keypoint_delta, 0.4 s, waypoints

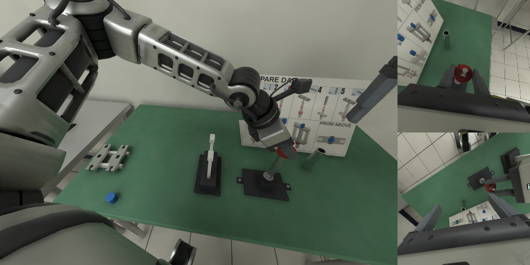R 316 127 157, 0 100 0, -92 0 40, 110. L 228 258 222, 70 71 -9, -12 0 -99, 40. Base. Head 24 43. Camera 456, 0 68 73, 100 0 0

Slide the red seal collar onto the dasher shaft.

R500500500 L500561500502500510499500490 B500500500 E499500
